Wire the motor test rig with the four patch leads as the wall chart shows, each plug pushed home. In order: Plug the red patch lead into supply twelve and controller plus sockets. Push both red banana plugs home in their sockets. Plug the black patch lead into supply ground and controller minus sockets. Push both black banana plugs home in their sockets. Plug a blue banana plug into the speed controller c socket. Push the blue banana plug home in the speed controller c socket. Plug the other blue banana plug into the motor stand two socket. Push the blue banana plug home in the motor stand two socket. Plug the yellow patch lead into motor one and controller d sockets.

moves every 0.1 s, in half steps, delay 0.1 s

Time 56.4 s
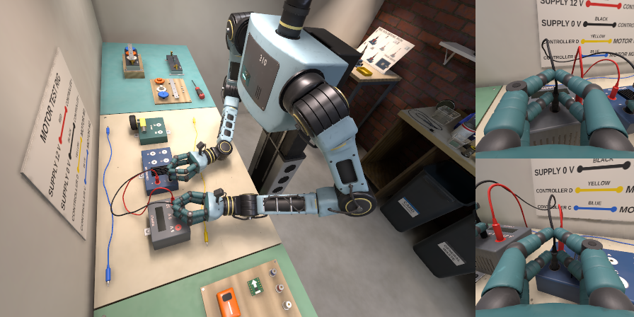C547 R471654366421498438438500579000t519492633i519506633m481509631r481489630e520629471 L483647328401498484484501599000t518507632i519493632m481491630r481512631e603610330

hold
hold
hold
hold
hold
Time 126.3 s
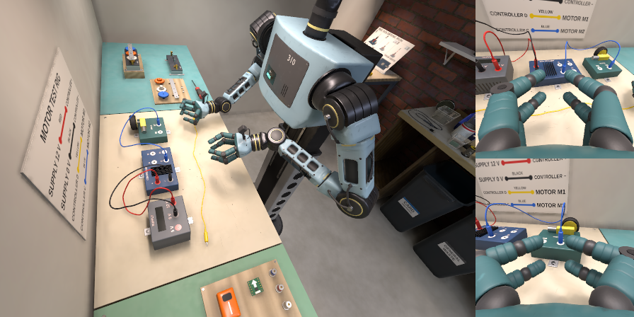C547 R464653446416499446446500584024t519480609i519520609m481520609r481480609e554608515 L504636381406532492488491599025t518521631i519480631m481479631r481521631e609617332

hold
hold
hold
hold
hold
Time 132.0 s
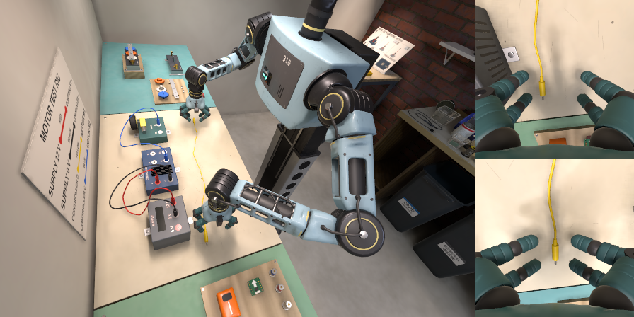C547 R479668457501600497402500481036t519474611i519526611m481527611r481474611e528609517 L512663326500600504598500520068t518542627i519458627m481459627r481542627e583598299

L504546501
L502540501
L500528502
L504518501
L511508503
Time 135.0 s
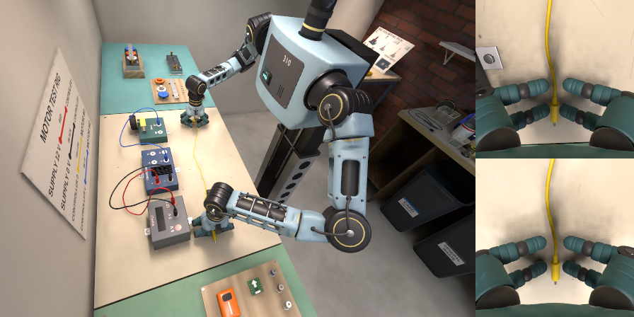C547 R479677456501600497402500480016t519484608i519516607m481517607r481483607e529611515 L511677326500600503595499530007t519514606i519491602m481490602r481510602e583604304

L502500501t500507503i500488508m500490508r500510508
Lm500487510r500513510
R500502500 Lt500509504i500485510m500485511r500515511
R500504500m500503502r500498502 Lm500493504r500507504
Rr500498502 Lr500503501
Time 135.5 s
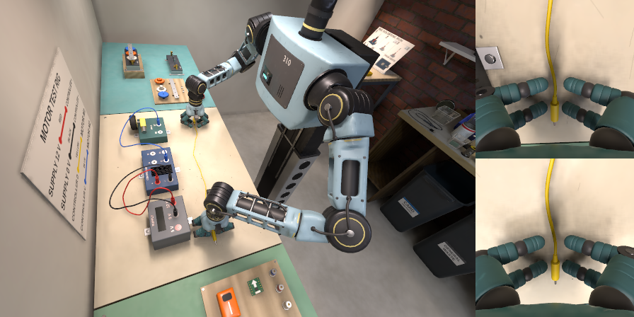C547 R479677456501600497402500480021t519481609i519519609m481517608r481483608e529611514 L511677326500600503595499530019t519518609i519483609m481481609r481519610e583604304

hold
Rm500503502r500497502 Li500499500
hold
Rm500504502
Rm500504503r500497503
Rt500505500i500495500m500497501r500503501 Lt500495500i500505500m500504500r500495500
Rm500496501r500504501 Lm500505500
Rt500505500i500495500 Lt500495500i500505500
Rt500505500i500495500m500496501r500504501 Lt500495500i500505500m500505500r500495500
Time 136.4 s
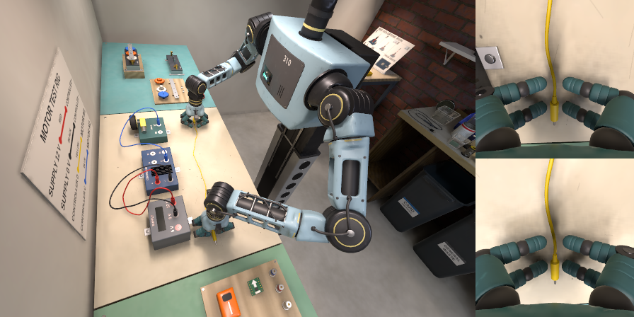C547 R479677456501600497402500480013t519485609i519515609m481515608r481485608e529611514 L511677326500600503595500530013t519514609i519485609m481484608r481516609e583604304

R502504501t500505500i500495500m500496501r500504501 Lt500495500i500505500m500504501r500496501
Rt500505500i500495500m500496501r500504501 Lt500495500i500505500m500504501r500496501
Rt500505500i500495500m500501501r500499501 Lt500495500i500505500m500499501r500501501
Rt500505500i500495500 Lt500495500i500505500r500501500
Rt500505500i500495500 Lt500498500i500503500m500501500r500499500
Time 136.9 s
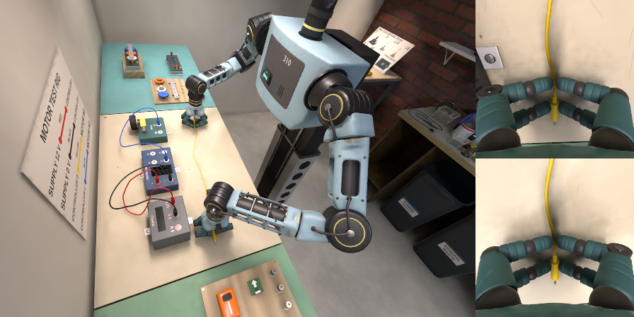C547 R479677456501600497402500480001t519492609i519509609m481512609r481488609e529611514 L511677326500600503595499530001t519508609i519491609m481488609r481512609e583604304

Rt500505500i500495500 Lt500495495i500509493m500510494r500490494
Rt500502498i500496497m500497499r500503499 Lt500489489i500517483m500519485r500481485
Rt500509492i500486488m500487491r500513491 Lt500485484i500522474m500524476r500476476
Rt500514485i500479478m500479481r500521481 Li500521476m500523477r500478477
Rt500516483i500477474m500478478r500522478 Lt500486486i500520478r500479478
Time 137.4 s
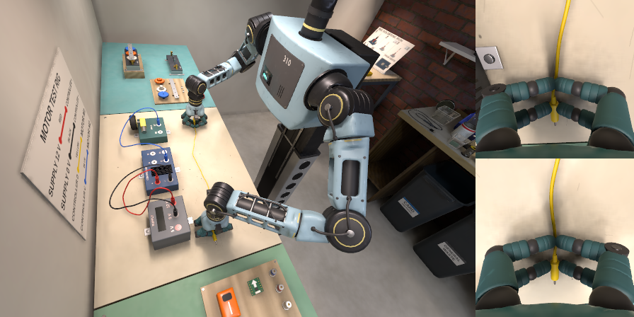C547 R479677456501600497402500480000t519494609i519508609m481511608r481489608e529611514 L511677326500600503595499530000t519506608i519494608m481489608r481509608e583604304

Rt500515485i500478476m500480480r500521479
Rr500521480
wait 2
R500490498499504502500 L500480502506492507500
R496474493496508507500 L501460504514482513500
R489460482487514516500 L500444508524474523500
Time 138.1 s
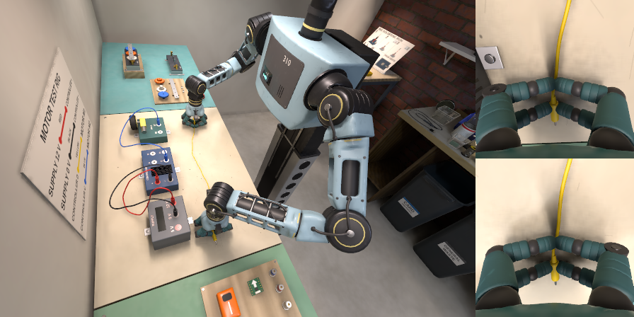C547 R479677456501600497402500481000t519495608i519507608m481509607r481490607e529611514 L511676326499600504595500531000t519506608i519494608m481490608r481509608e583604303

R483450473479518524500 L499442513535468530500
R479450466474522527500 L495444520541466537500
R475452465471524530500 L490446527543466539500
R472456464468526529500 L486448533543466540500
R470458462464526528500 L483452537543468540500
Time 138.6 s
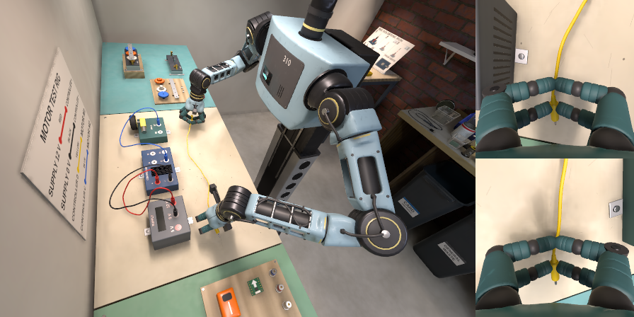C547 R475668450485598485401484494000t519495608i519507608m481509607r481490607e534610516 L510665330476594523585509551000t519506608i519494608m481490608r481509608e594593298

R470462464463524524500 L480456544546470542500
R471464466460524523500 L478460551548470541500
R471468468459524519500 L475462556549472539500
R472470470456524515500 L472464561551472538500
R472472472456524513500 L468466568553472536500
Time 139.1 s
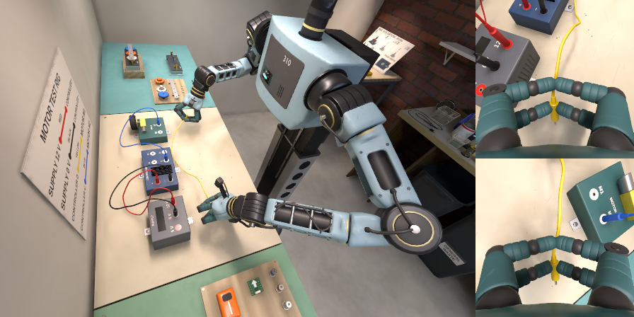C547 R468660443465587465407469518000t519495608i519507608m481509607r481490607e544612514 L505656339446573542569510571000t519506608i519494608m481490608r481509608e601584297

R475474475455522511500 L463468573552472534500
R476476477455522510500 L459470581553472530500
R476476479454522508500 L455472588556474527500
R474478480454524508500 L446472596557472522500
R474478480456524507500 L441474606558472518500
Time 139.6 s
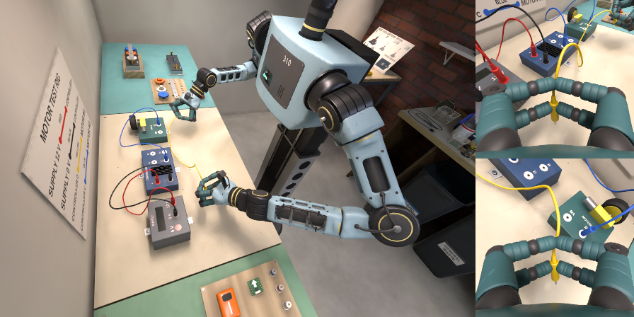C547 R462654436451568446414473544000t519495608i519507608m481509607r481490607e553614509 L496649356422537551552492585000t519506608i519494608m481490608r481509608e608604313

R474480480457524509500 L430474613554470511500
R474480480457524509500 L423474619550472508500e425562536
R475484482459522510500 L425476610536472503500
R477486483464518511500 L431484594523474500500
R477488483468516512500 L436494579510474498500
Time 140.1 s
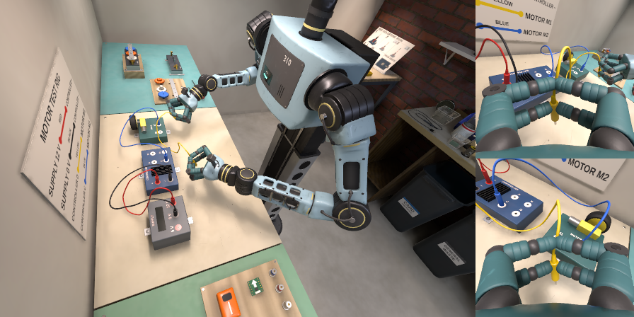C547 R457650432438549438424483563000t519496608i519507608m481509607r481490607e556616504 L482643377411515544537466587000t519506608i519494608m481490608r481509608e598617322

R477486481467518515500 L429500576494468500500
R474484480463520518500 L418500581481460505500
R470486479460520521500 L418502573468456510500
R468488479458520523500 L424504559458456515500
R468494479461518525500 L434508540456456520500
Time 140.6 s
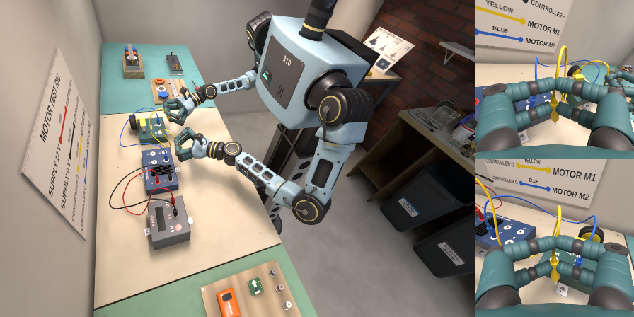C547 R450646428425523438435494576000t519496608i519507608m481509607r481490607e552617504 L465643394402513517513473595000t519506608i519494608m481490608r481509608e574627337

R470498481463518524500 L444514525454458522500
R473506482467514523500 L454520512457462524500
R478510485474510519500 L466522505462470522500
R487508491485506514500 L480516501475482517500
L492508500
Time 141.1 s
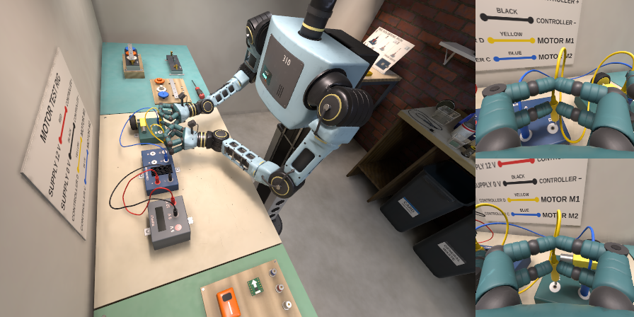C547 R444646425418498443443503582000t519496608i519507608m481509607r481490607e539618506 L455646398401500490490500599000t519506608i519494608m481490608r481509608e564629352

R501500498497500503500
hold
hold
hold
R501498498
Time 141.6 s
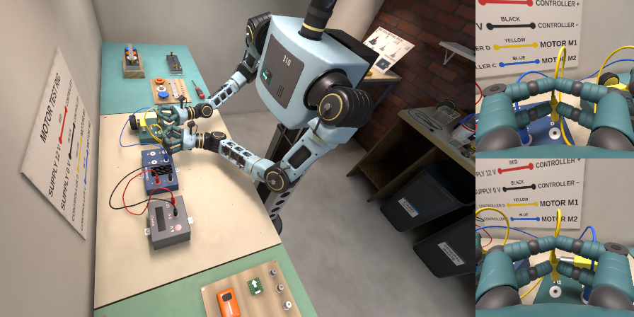C547 R443647424417494444444504583000t519496608i519507608m481509607r481490607e536619505 L453647398401495487486505599000t519506608i519494608m481490608r481509608e562628355

hold
hold
L503498497
hold
Rt500514487 L503498497
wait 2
R504508499502500500500 L506512499499500496500
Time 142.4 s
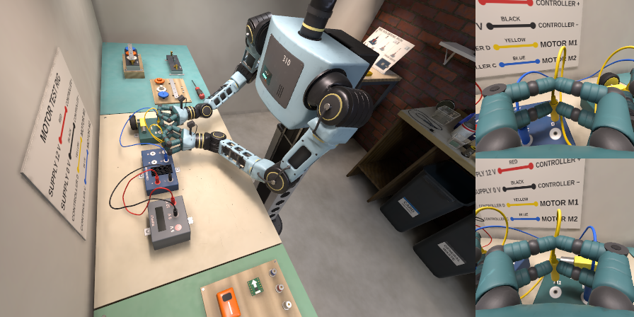C547 R443647424417494444444504583000t519496607i519507609m481509607r481490607e537619505 L453647397401496487486505599000t519506608i519494608m481490608r481509608e562629355

R506518499 L506522499496500493500
R506520499502502500500 L506526499
R504518499 L504520499
R504514499 L504516499500500498500
R502512500 L502512500
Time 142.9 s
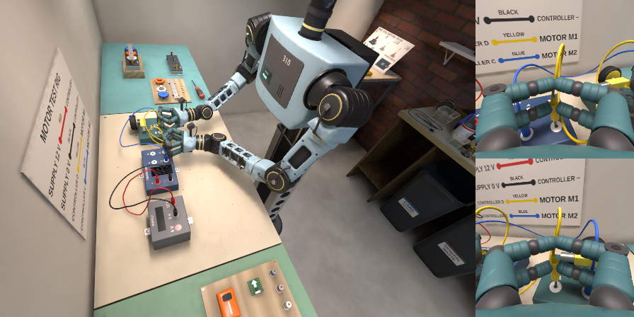C547 R443650424417494445444504583000t519496607i519507609m481509607r481490607e536619504 L454650397401498487487507599000t519506608i519494608m481490608r481509608e562629355

R502514500 L502512500
R500512498 L502512500
R500510498 L501510498
L501508498
hold
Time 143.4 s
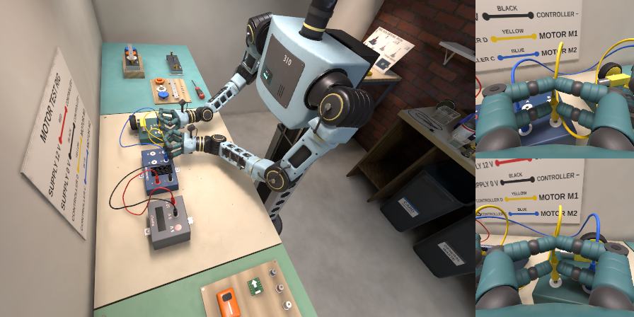C547 R444652424416494445445504584000t519496607i519507609m481509607r481490607e536620504 L454652398401498487486507599000t519506608i519494608m481490608r481509608e562628356

hold
R500510500 L501510498
R502514500 L501516498
R502516500 L502518500
R502518500r500521479 L501520498
R500522500 L501524498
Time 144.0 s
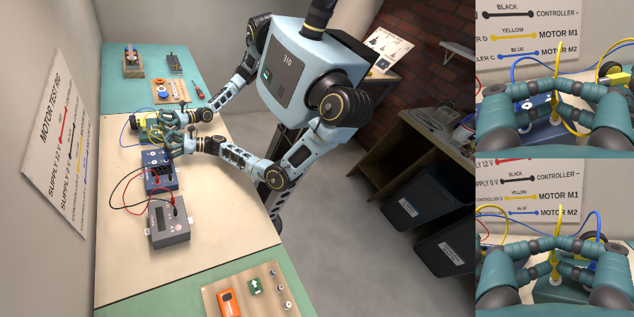C547 R444653424417494445445504583000t519496607i519507609m481509607r481490607e535620503 L454653398401498486486507599000t519506608i519494608m481490608r481509608e561628356

R500524500 L501524498m500521479
hold
hold
Rm500481481r500520480 Lm500521478
L499522496
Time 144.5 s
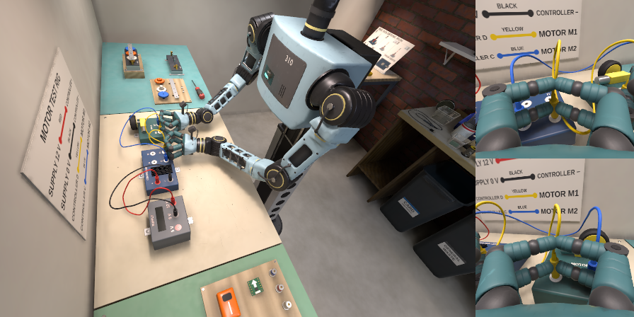C547 R444654424417494445445503583000t519496607i519507609m481509607r481491607e534620503 L455654398401498487486507599000t519506608i519494608m481491608r481508608e561628357

Lt500485486
hold
hold
hold
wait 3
R500518498 L499522496
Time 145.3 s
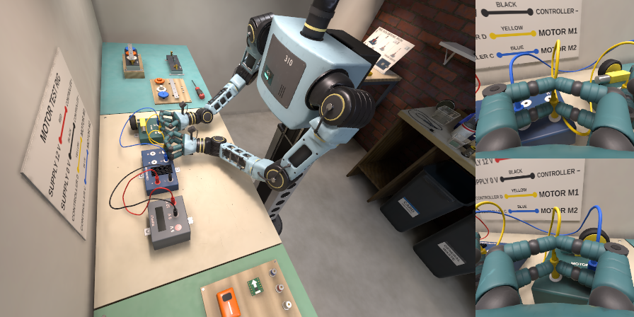C547 R444654424417494445445504583000t519496608i519507609m481509607r481491607e534620503 L455654398401498487487507599000t519506608i519495608m481491608r481508608e561628357

R500524498 L499526496
R500526498 L499528496
R500528500 L501526498m500522478r500479478
hold
hold
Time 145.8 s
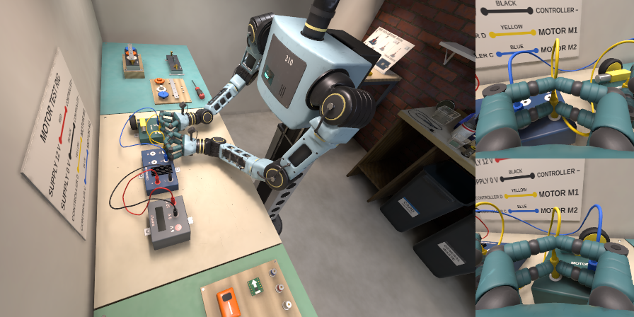C547 R444655424417494445445503583000t519496608i519507609m481509607r481491607e534620503 L455655398401498487487507599000t519506608i519495608m481490608r481508608e560628357

Lm500522477r500479477
Ri500477475
Rt500514486 Lm500522476
hold
R500520500 L499518496
R500510500 L499508496
R500502500 L499502496
R500498500 L499498496e502500491
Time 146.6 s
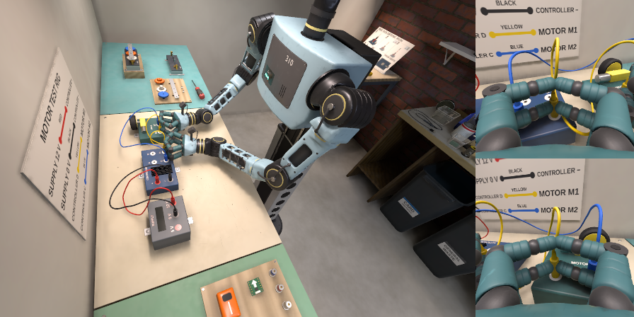C547 R444655424417495445445504583000t519496608i519507609m481509607r481491607e535620503 L455655398401499487487507599000t519506608i519495608m481491609r481508609e561629357

R500496500 L501496496
hold
hold
L501498498
hold
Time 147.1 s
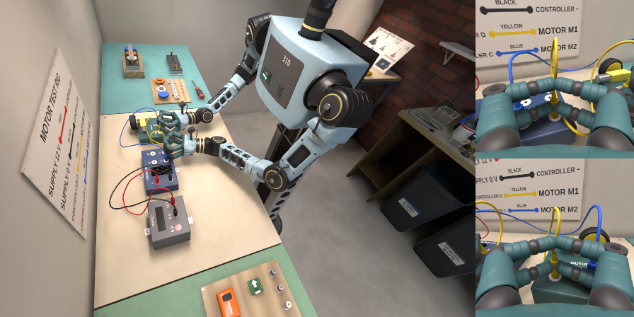C547 R444655424417495445445504583000t519496608i519507609m481509607r481491607e535620503 L454655398401499487487507599000t519506608i519495608m481491609r481508609e561629356

hold
hold
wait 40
Rt500514486i500478476 Lm500521477
Rt500507491i500485484m500488488r500513488 Lt500492491i500513486m500515485r500486485
Rt500494498i500501496m500501498r500500498 L501500496t500505498i500497497m500501496r500500496
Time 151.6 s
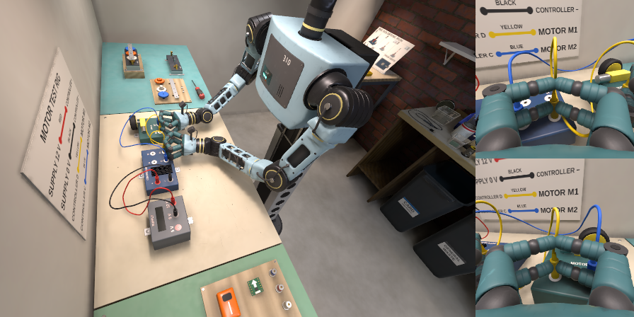C547 R444655424417495445445504583000t519495608i519507609m481509607r481491607e535620503 L454655398401499487487507599000t519506608i519495608m481491609r481508609e561628356

Rt500485501i500512500m500511502r500490502 Lt500513501i500486501m500490500r500511500
R501500498t500485502i500515501m500512503r500488502 Lt500515502i500484502m500488501r500512501
Rt500489502m500513503r500488502 L502500500t500510502i500487503m500487502r500513501
Ri500506501m500511503r500494501 Lm500489502r500506501
Rt500499500r500499500 Li500498501m500491502r500502500
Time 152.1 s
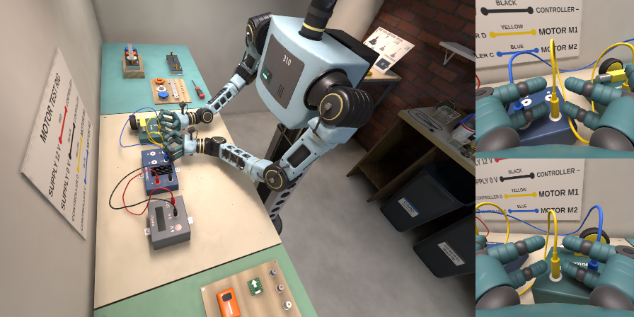C547 R444654424417495445445504583021t519480609i519518609m481517608r481481609e535620503 L455655398401499486486507599022t519520609i519482608m481483608r481519609e561628356

Rm500507502r500501500
R498500499 L499500496r500499500
R500500500m500505502 L501500498m500496502
R513500509m500504503r500501501 L516500500m500496503r500499501
R526492520501498498500 L537496499504504499500t500500501m500497503
R536462534506498490500 L563482490514520492500
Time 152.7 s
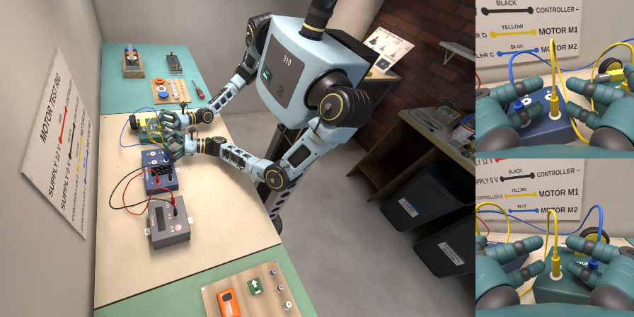C547 R445655425417495445445504583024t519480609i519520609m481524610r481480609e536619505 L456655398401499486486507599024t519520609i519480609m481476610r481520609e563629355

R539432546506502484500m500497500 L582464481525536485500m500503500
R528412561498510484500m500495498 L575438479535544475500m500505499e584486377
R513408575487518491500r500499499 L557416489537540466500e558478394
R502414588484518500500 L536390520524516459500m500503499e512488451
R500418595486512508500 L531376550509494454500t500500499r500500499e477504522
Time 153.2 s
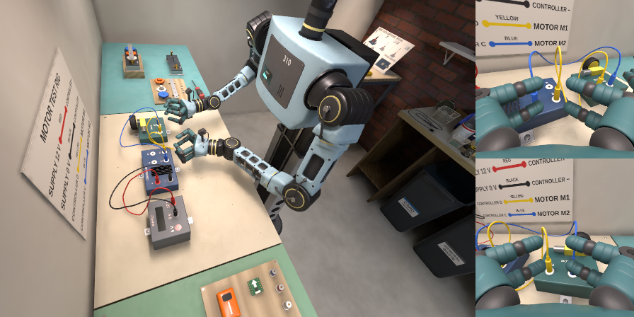C547 R450641436414502449450510586024t519480609i519520609m481521609r481480609e550610513 L469646395402516509507489599024t519520610i519480609m481479610r481520610e576627336

R507416593498496515500 L546378567489474457500
R516416578509484518500 L562392565478466462500
R516436547510482516500 L557426543479472474500
hold
hold
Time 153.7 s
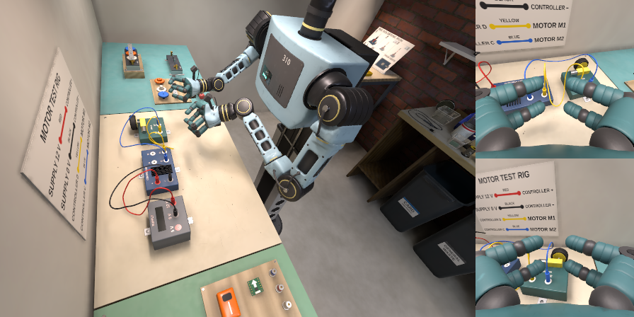C547 R452626453416496445445505584024t519480609i519520609m481520609r481480609e547591528 L478625406409540492490496599024t519520609i519480609m481480610r481520609e572630353

hold
L501498498
hold
hold
hold
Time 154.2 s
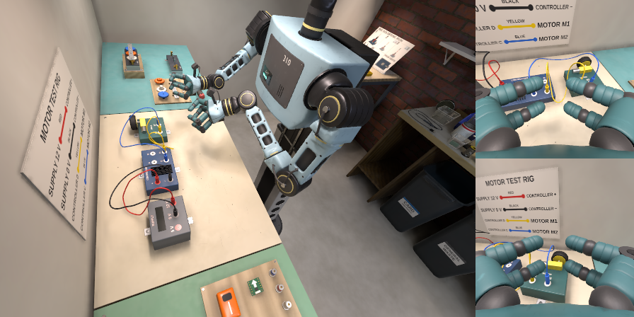C547 R452625452417495445444504583024t519480609i519520609m481520609r481480609e547591528 L479624405409541490488497599024t519520609i519480609m481480610r481520609e571630354

hold
hold
hold
R502498500
hold
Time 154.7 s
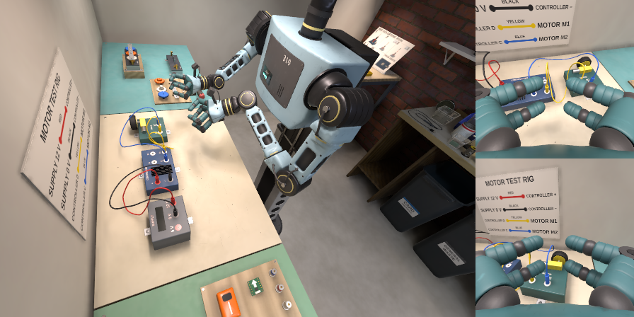C547 R452625452417495445445504583024t519480609i519520609m481520609r481480609e547591528 L479624406409541490488497599024t519520609i519480609m481480610r481520609e571630354

hold
hold
hold
hold
hold
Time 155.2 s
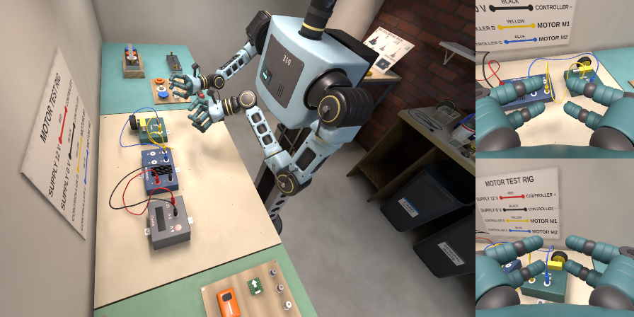C547 R452625452417494445445504583024t519480609i519520609m481520609r481480609e547591529 L479624406409541490488497599024t519520609i519480609m481480610r481520609e571630354

done
